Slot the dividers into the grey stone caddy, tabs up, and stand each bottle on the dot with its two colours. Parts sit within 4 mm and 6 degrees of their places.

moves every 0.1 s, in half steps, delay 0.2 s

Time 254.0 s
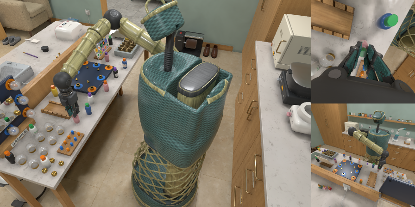C544 R395727467500600500596500473018e447635570

R505408506
R506404518
R512414541
R522434569
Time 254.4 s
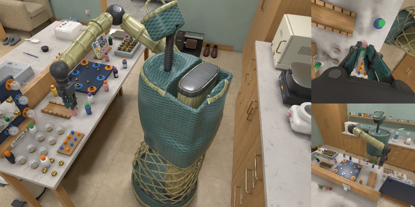C544 R396709468500600500596500473018e452627572

R529458595
R534480611
R536496620
R538502623
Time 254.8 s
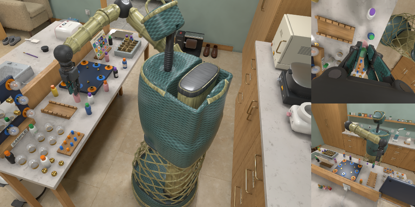C544 R401699487500600499596500473018e464624589

R538502623
R538500623
R537500621
R538502623
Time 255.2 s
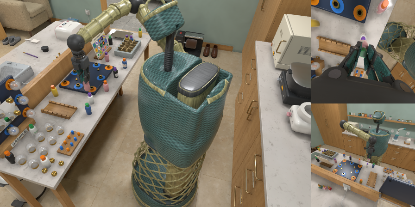C544 R409699513500600499596500473018e480626610

R538502623
R537500621
R536500620
R537502621
